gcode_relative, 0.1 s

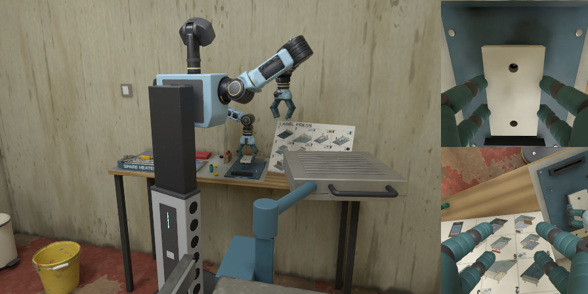R 394 -286 1191, 0 0 -100, 0 100 0, 45, tips 19 -31 131, 19 30 131, -19 30 131, -19 -30 131. L 422 -62 928, -2 1 -100, 33 -94 -1, 51, tips 19 32 130, 19 -35 131, -19 -34 131, -19 33 131. Base. Camera -1045 -942 1426, 78 57 -25, 58 -81 -2

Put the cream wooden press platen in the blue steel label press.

T1 G91 G1 X0.0 Y0.0 Z0.0 A0.0 B0.0 C0.0 S45.1
T2 G91 G1 X0.0 Y-0.1 Z-1.5 A0.0 B0.0 C0.0 S35.3
